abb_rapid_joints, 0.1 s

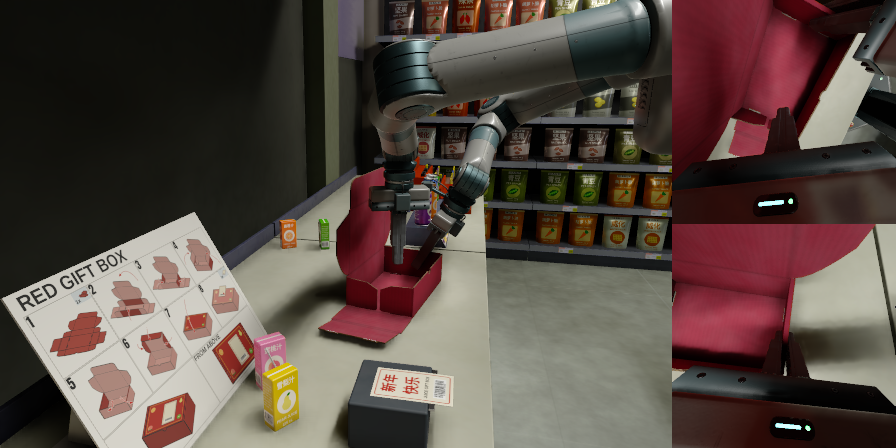R joints 66 27 -111 108 -152 73 -77, 573 -105 43, 48 -2 -88, -4 -100 0, 8. L joints 81 21 -110 95 79 -68 16, 577 71 113, 0 -1 -100, -87 -49 0, 0. Torso joints 882. Base. Camera 258 1132 499, 39 -88 -27, -91 -40 -1
T_ROB_R: MoveAbsJ [66.1,27.2,-110.6,108.3,-152.3,73.4,-76.8], vmax, fine, tool0;
T_ROB_R: g_MoveTo 8.4;
T_ROB_L: MoveAbsJ [81.1,21.4,-109.7,94.8,79.1,-67.7,16.5], vmax, fine, tool0;
T_ROB_L: g_MoveTo 0.0;
Set_torso [881.9];
Set_base [0.0,0.0,0.0];

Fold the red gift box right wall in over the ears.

T_ROB_R: MoveAbsJ [65.3,26.9,-110.9,106.5,-152.5,71.8,-77.0], vmax, fine, tool0;
T_ROB_R: g_MoveTo 0.2;
T_ROB_L: MoveAbsJ [78.5,19.9,-105.3,91.9,81.8,-66.7,32.1], vmax, fine, tool0;
T_ROB_L: g_MoveTo 0.2;
Set_torso [880.8];
Set_base [0.1,0.0,0.0];
